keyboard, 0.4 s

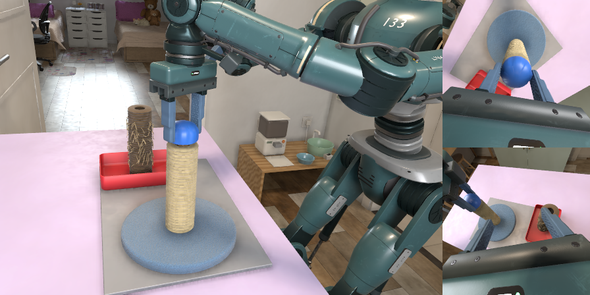R -66 155 783, -54 63 -57, -72 1 69, 90. L -50 232 579, 1 100 0, -66 0 -75, 53. Base. Camera 466, 3 41 91, 100 -8 0

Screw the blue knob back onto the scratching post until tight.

L> f6 x8
